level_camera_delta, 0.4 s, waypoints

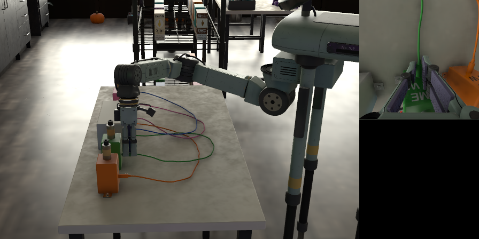R -160 740 1443, 1 98 -22, 8 -22 -97, 12. Base. Camera 793, 0 40 92, 100 0 0

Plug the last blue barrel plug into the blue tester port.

R496500500500501502488 B500500500
